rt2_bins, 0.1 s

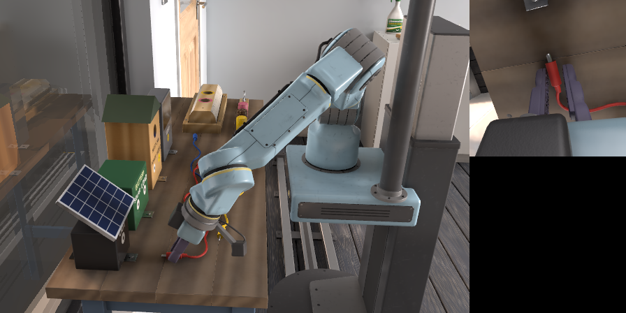R 422 537 15, 48 1 -88, 1 -100 0, 17. Base. Camera 287 1250 553, 4 -90 -43, -100 -5 2

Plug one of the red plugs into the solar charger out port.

0 128 128 128 128 128 128 194 128 128 128
